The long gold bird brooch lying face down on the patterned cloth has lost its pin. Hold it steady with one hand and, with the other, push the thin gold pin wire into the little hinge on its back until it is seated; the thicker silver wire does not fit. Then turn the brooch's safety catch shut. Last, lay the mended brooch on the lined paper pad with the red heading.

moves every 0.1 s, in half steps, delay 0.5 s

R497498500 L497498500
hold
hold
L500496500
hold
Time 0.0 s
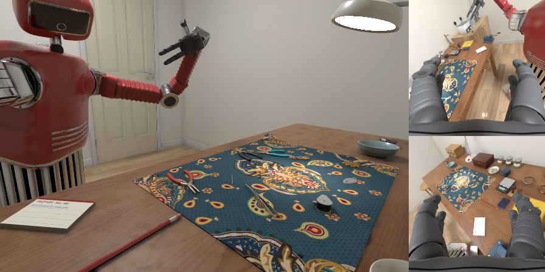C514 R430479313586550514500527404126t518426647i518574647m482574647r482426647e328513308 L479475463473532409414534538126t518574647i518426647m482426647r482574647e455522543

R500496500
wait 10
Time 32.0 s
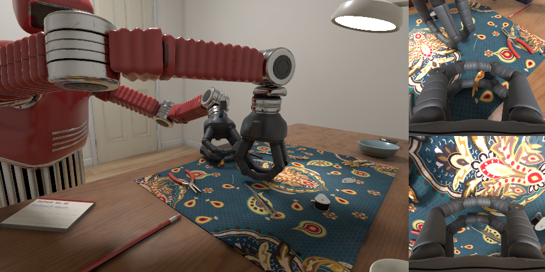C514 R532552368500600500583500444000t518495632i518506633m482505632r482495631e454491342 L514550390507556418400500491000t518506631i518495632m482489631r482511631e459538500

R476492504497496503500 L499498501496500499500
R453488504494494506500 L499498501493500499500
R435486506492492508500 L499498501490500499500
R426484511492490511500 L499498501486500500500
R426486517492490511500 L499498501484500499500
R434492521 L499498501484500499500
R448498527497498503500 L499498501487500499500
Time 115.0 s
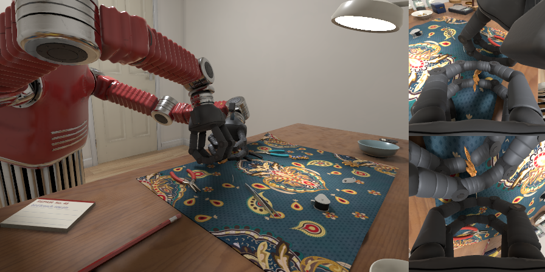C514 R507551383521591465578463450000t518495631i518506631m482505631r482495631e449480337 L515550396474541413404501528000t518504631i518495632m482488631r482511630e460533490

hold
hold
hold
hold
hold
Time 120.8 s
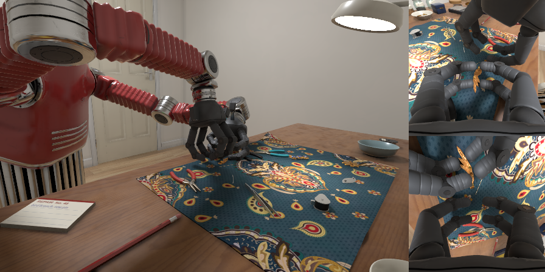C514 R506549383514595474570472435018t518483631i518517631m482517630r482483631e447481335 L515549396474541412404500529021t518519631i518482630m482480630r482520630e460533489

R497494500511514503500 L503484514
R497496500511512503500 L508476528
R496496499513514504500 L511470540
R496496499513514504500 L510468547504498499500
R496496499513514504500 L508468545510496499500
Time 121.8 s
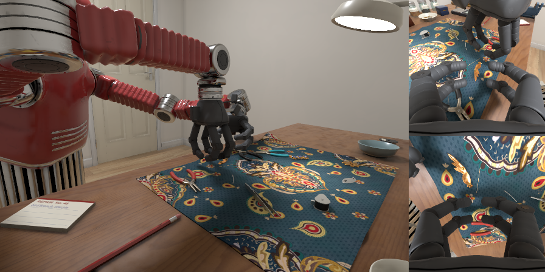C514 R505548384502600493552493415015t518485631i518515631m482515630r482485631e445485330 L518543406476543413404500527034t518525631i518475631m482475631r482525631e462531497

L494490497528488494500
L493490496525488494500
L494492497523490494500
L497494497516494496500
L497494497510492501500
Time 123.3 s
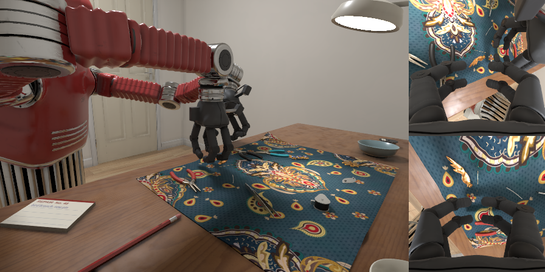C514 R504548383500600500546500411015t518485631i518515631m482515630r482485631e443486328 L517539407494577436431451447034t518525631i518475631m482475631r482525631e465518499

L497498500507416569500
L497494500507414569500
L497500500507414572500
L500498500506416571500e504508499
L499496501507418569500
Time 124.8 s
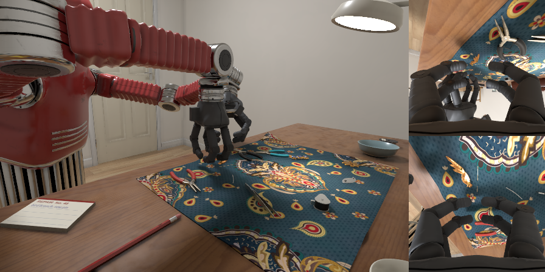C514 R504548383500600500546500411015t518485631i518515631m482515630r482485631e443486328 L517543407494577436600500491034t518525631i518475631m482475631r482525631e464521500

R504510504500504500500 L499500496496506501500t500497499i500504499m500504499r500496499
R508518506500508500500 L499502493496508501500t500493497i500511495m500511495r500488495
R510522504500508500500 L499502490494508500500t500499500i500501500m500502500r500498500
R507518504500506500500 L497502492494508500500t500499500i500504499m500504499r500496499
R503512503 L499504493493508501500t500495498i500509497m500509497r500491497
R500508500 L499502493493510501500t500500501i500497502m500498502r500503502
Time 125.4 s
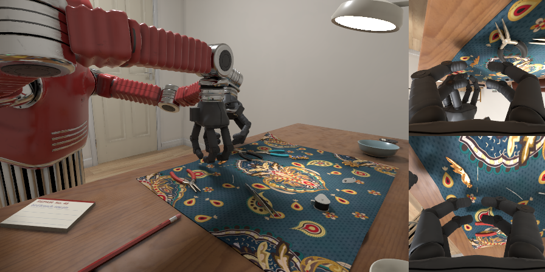C514 R505550384500600500544500410015t518485631i518515631m482515630r482485631e444486328 L517544406492576435599500489029t518523630i518478631m482477631r482523631e464521499

R499508499 L499504493493510501500i500495502r500505502
L499502493494508500500m500493503
L500502494494506500500
L500500497
hold
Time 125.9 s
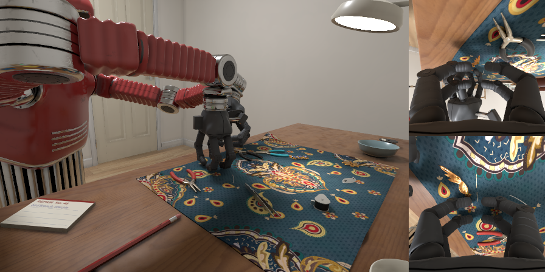C514 R507554385500600500540500409015t518485631i518515631m482515630r482485631e446489330 L517545404486572432598501481015t518518629i518486628m482486628r482514628e464522496

hold
Rt500501500i500498500m500499500r500502500
Rt500505500i500495500m500496500r500505500
hold
Rt500504500i500495500m500495500r500505500
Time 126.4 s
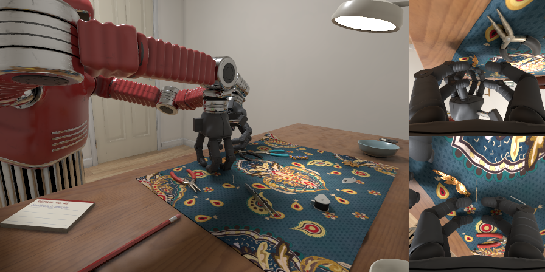C514 R507555385500600500540500409014t518485631i518515631m482515630r482485631e446489329 L517546403483569430597500476025t518521631i518480630m482479631r482521630e464523494

Rt500503500i500495500m500495500r500505500
Rt500503500i500495500r500505500
Rt500504500i500495500m500495500r500505500
Rt500504500i500495500m500495500r500505500
Rt500504500i500495500r500505500
Rt500504500i500495500m500495500r500505500
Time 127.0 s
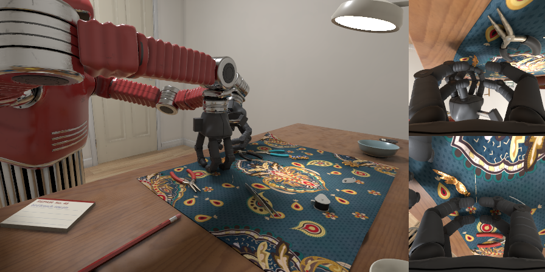C514 R507555385500600500540500409004t518490631i518510630m482511630r482490630e446489329 L517546403483569430597500477025t518521631i518479630m482479631r482521630e464523494

Rt500500499i500499500m500495500r500505500
Ri500499499m500494499r500505499
Rt500507495i500489493m500490493r500510493
Rt500514491i500480485m500481485r500519485
Rt500518487i500474479m500475478r500525478
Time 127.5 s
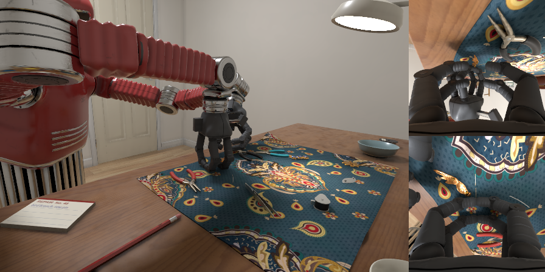C514 R506555385500600500540500409000t518494631i518505632m482506631r482495631e446489329 L517546403483569430597500477025t518521631i518479630m482479631r482521630e464523494

Ri500475479m500476480
Rr500525480
Ri500475480m500476481
hold
hold
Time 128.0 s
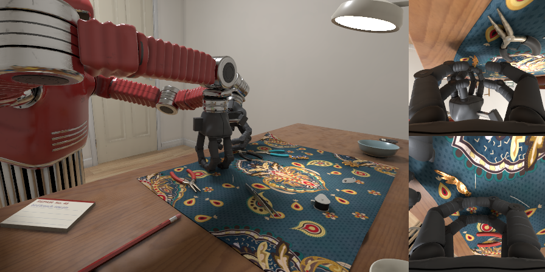C514 R507555385500600500540500409000t518495630i518505631m482505631r482495631e446489329 L517546403483569430597500477025t518521631i518479630m482479631r482521630e464523494

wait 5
R497496500
R497492500
R499488501
R500486500
R500484500
R499482499
R499482501t500514490i500478483m500478484r500522483
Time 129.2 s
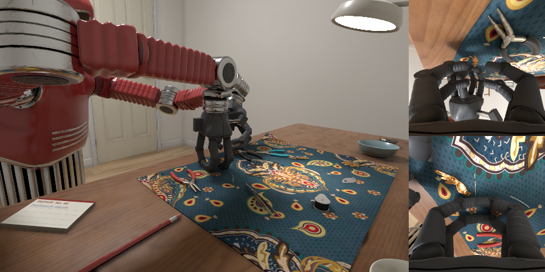C514 R506555385500600500540500409000t518495630i518505631m482505630r482496631e445489329 L517546403483569430597500477025t518521631i518479630m482479631r482521630e464523494

R499484501
Rt500512491i500481485m500481486r500519485
Rt500509493i500486489m500486490r500514489
Rt500505496i500491493m500491494r500509493
Rt500500498i500497497m500497497r500503497
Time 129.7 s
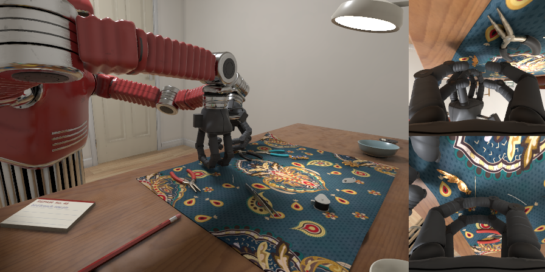C514 R506552384500600500540500409000t518495630i518505631m482505630r482496631e445488329 L517546403483569430597500477025t518521631i518479630m482479631r482521630e464523494

Rt500499499i500499498m500499498r500501498
Rm500499498
Rm500499499
Rr500502499
R499496499i500499499r500501499 Lt500498500i500501500m500502500r500499500
R497496494t500498500i500502500m500502500r500498500 Lr500498500
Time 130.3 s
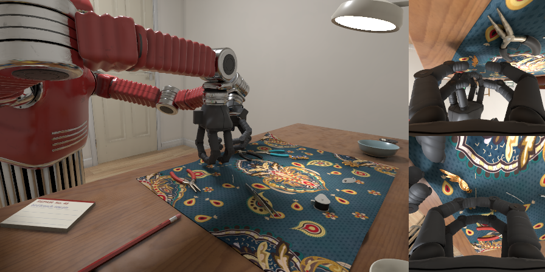C514 R506551385500600500540500409000t518493630i518505630m482506630r482494630e445487330 L517546403483569430597500477025t518521631i518479630m482479631r482521630e464523494

R494496489t500493500i500508500m500507500r500492500
R490496482500502500500t500490501i500511501m500511501r500489501e487492487 L496498496500498500500
R489496477m500509501e489496486 L494500492500494500500
R490496479500502500500m500505501e487500484 L493502487500490500500
R494502483500502500500t500499500i500501500m500501500r500499500e493502490 L494508489500490500500
Rt500501500e496498496 L496498487500490500500
Rm500499500r500501500 L492504489500488500500
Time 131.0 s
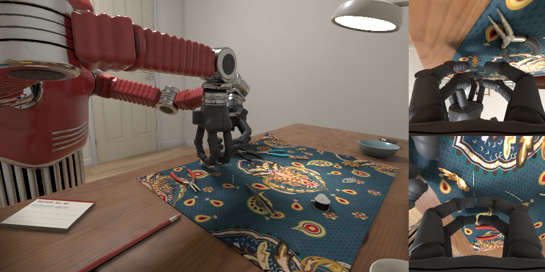C514 R506551382500600500540500408010t518487630i518512630m482513630r482488630e444487328 L517547403483569430597500477022t518519631i518480630m482481631r482519630e463522494

Ri500499500 L496506487500488500500
R499498499t500501500m500499500r500501500 L494506489500490500500
Rm500499500 L493504490
Rt500501500i500499500m500499500r500501500 L496506490500496500500
Rm500499500r500501500 L497508492
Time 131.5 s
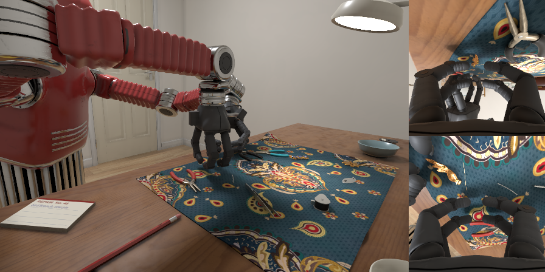C514 R504550379500600500539500408017t518483631i518517631m482517631r482483631e442487326 L516548399490569429599500486022t518519631i518480630m482481631r482519630e463526496

L497506494
L497502497
L499500499
Li500501500m500502500r500499500
Lt500496500i500505500m500505500r500496500
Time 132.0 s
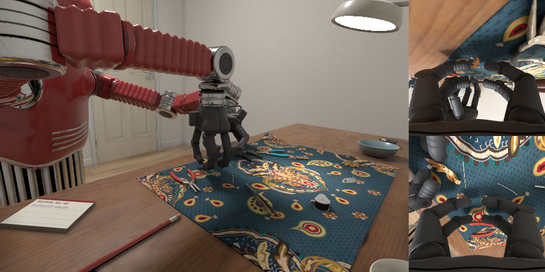C514 R504551379500600500539500408015t518484631i518516631m482516631r482484631e442487325 L515550397494569428600501492022t518519631i518480630m482481631r482519630e463528496

hold
Lt500496500m500505500r500495500
Lt500497500i500505500m500505500r500495500
Lt500497500m500505500
Lt500497500i500505500m500505500r500495500
Lt500496500i500505500m500505500r500495500
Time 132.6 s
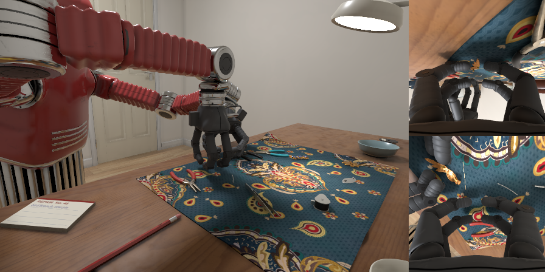C514 R504551379500600500539500408015t518485631i518515631m482515631r482485631e442487325 L515551396494569428600500492016t518516630i518484630m482485631r482516630e462528495

Lt500496500i500505500m500505500
Lt500496500i500505500m500505500r500495500
Lt500501500i500500499m500505500r500495500
Li500500499m500506499r500495500
Lm500506499r500494499
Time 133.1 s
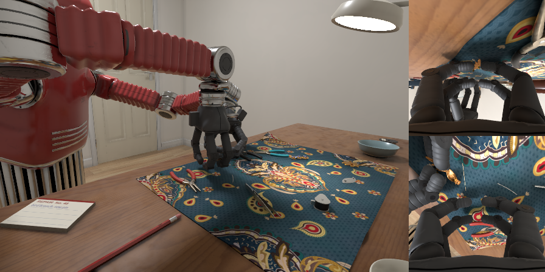C514 R504551379500600500539500408015t518485631i518515631m482515631r482485631e442487325 L515551396494569428600500492007t518513631i518489630m482492631r482509630e462528495

Lr500493499
Lt500493497i500509495m500511492r500489492
Lt500487492i500518488m500520483r500480484
Lt500482488i500524483m500527476r500475477
Lt500488492i500515490m500523481r500478482
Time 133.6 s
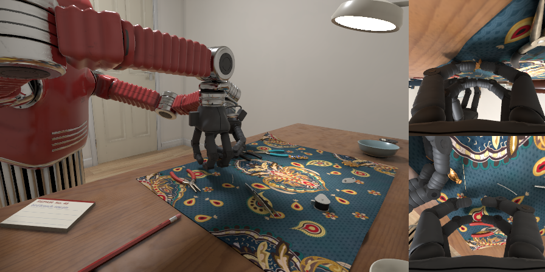C514 R504551379500600500539500408015t518485631i518515631m482515631r482485631e442487325 L515551396494569428600500492006t518512631i518490630m482495632r482507632e462528495

Lt500492496i500510494m500519487r500483488
Lt500495498i500508496m500516490r500485491
Lt500493497i500510495m500518488r500483489
L499498501500502500500t500492496i500512493m500520486r500481487
L499498504t500490494i500515490m500523483r500478484
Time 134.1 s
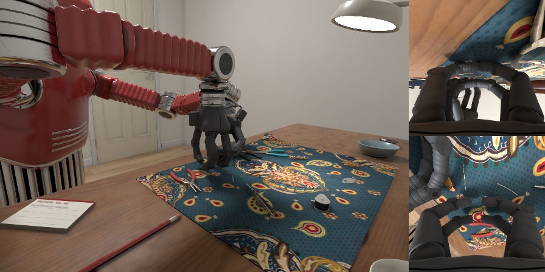C514 R504551379500600500539500408015t518485631i518515631m482515631r482485631e442487325 L515551396494569428600501492000t518507628i518496627m482496631r482505631e462528495

L497498506500504500500t500488492i500517488m500525481r500476482
L499498510500506500500t500487491i500519486m500526479r500475480
L497498514500508500500
R499496501 L496498516499508499500m500527479r500474480
R500498506 L496498516499508499500
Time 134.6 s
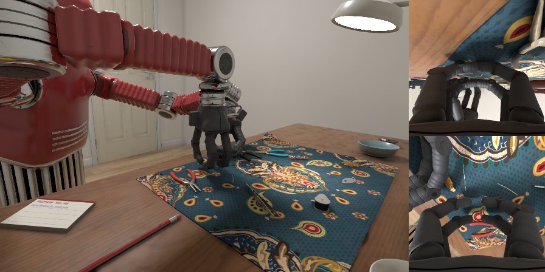C514 R504551379500600500539500408015t518485631i518515631m482515631r482485631e442487325 L515551397493570428600501491000t518507629i518496628m482496631r482505631e462528495

R501498510 L496496516500510500500t500488492i500518487m500525481r500476482
R503500514 L497496514500510500500t500492495i500513492m500520486r500480487
R503500517 L499496513500508500500
R503502517 L497496511500506500500t501490494i500515490m500522484r500478485
R501502516 L497496508t501489492i500517488m500524481r500476482
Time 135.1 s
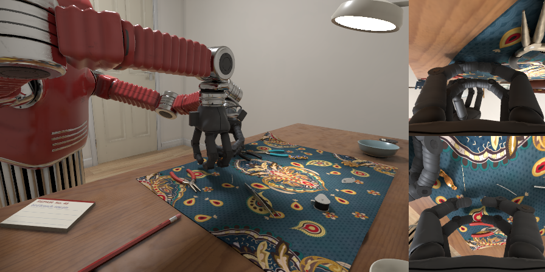C514 R505551379500600500539500408015t518485631i518515631m482515631r482485631e442487326 L514551400489569429599500484000t518506628i518496628m482496632r482506631e463528497

R503502514 L499496504500502500500t500487491i500519486m500526479r500474480
R501500513
R501498507 Li500520485m500527478r500473479
Lt500487491
hold
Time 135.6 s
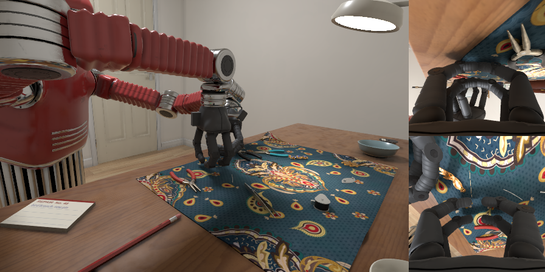C514 R505552383500600500539500408015t518485631i518515631m482515631r482485631e444487328 L514551403484569430598500478000t519506629i518496628m482496632r482506631e463527497

R497498500
hold
hold
R496496493 L497496500t500488491i500519485m500522480r500476480
R494496486 L497494500t500494494i500512490m500514486r500485486
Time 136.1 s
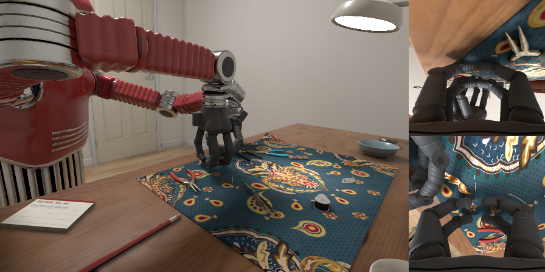C514 R506552385500600500539500408015t518485631i518515631m482515631r482485631e445487330 L514551403484569430597500478000t518506629i518496629m482496632r482505631e463527497

R492494477 L499490501t500506499i500496498m500497495r500502495
R490494476 L499488501t500515503i500484502m500484500r500515500
R492494477500498500500 Lt500515504i500483504m500483502r500517502
R493494482 L499492499t500509502i500487503m500487502r500513502
L500494492r500505501
L499494484500498500500m500499500
L499498479500496500500t500499500i500500501
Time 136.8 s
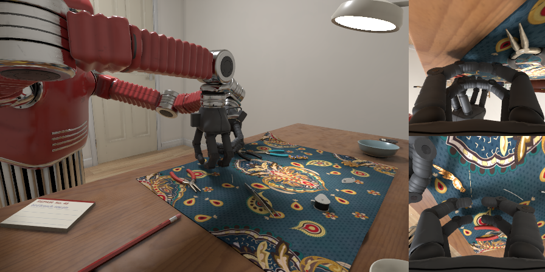C514 R505552381500600500539500408015t518485631i518515631m482515631r482485631e443487326 L514550403484569430597500478004t518512629i518492627m482492628r482509628e463527497

L499498476500496500500i500501500m500501500r500499500
L500500477500496500500
L500502483
L499504490m500501500
L497506494t500499500i500501500r500499500
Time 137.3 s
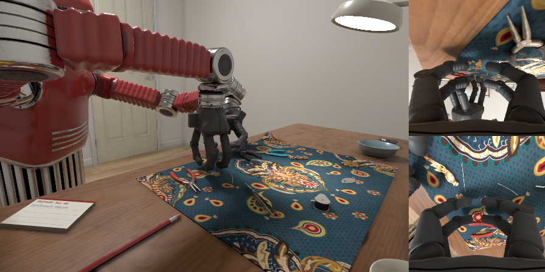C514 R504551379500600500540500408015t518485631i518515631m482515631r482485631e442488325 L514549401484569430598500479025t518521631i518479631m482479631r482521631e463526495

L497508497m500501500
L499506499
L499504499
R499498499
Lt501500500
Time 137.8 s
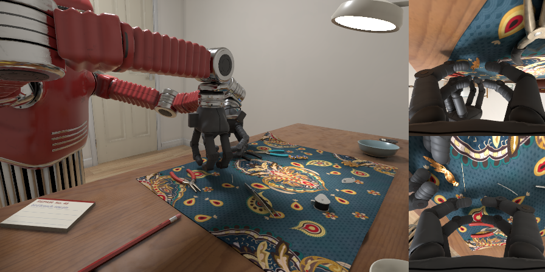C514 R504551379500600500540500408015t518485631i518515631m482515631r482485631e442488325 L514551397486569429598501481024t518520631i518480631m482480631r482520630e463526492

Lt500497500i500503501m500503500r500497500
Lt500496500i500504500m500505500r500495500
L499504501i500504500
Lt500496500i500504500m500505500r500495500
Li500504501m500505500r500495500
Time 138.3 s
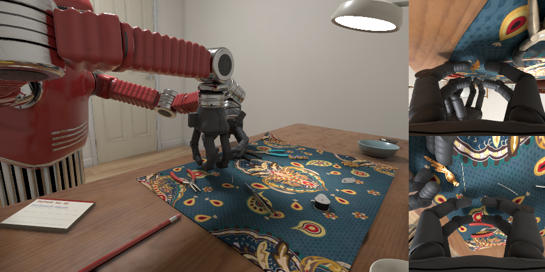C514 R504551379500600500540500408015t518485631i518515631m482515631r482485631e442488325 L514551396486569429598500481022t518519630i518481630m482481630r482519630e463526492

Lt500502500i500504501
L497504500500498500500i500504500m500503500r500497500
Lt500497499i500504498m500505498r500496498
Lt500489495i500512493m500513492r500487492
Lt500483491i500520487m500520485r500480485
